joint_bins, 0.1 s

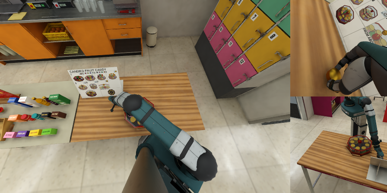R joints -90 77 73 -7 0, 47 662 22, 0 0 -100, 1 100 0, 15, tips 15 25 124, 16 67 125, 6 44 72. Torso joints 819. Base. Head 40 66. Camera -14 212 927, 31 26 -91, 64 -77 0

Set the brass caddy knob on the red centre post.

128 127 129 128 128 1 128 128 128 128 128 128 128 128 127 128 128 128 128 128 128
